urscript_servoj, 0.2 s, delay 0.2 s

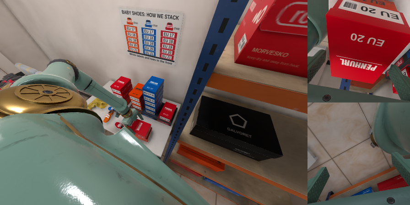R joints -11 19 -45 36 22 -15 35, 26 -310 561, 0 1 -100, 1 100 1, 110. L joints 57 74 -117 99 115 -17 -72, 267 355 845, 14 -44 -89, 95 30 0, 110. Torso joints 473. Base. Head 41 50. Camera 86 50 1506, 48 42 -77, 65 -76 0
servoj([-0.1851, 0.3356, -0.7897, 0.6218, 0.3800, -0.2682, 0.6171]) # right
rq_move(0) # right
servoj([0.9887, 1.2882, -2.0423, 1.7320, 2.0023, -0.3025, -1.2492]) # left
rq_move(0) # left
set_torso([0.473])
set_base([0.000, 0.000, 0.0000])
set_head([0.7140, 0.8797])

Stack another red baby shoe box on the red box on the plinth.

servoj([-0.1847, 0.3359, -0.7903, 0.6213, 0.3810, -0.2680, 0.6167]) # right
servoj([0.8826, 1.1735, -1.9915, 1.6190, 2.0455, -0.2437, -1.3123]) # left
set_base([0.000, 0.000, 0.0001])
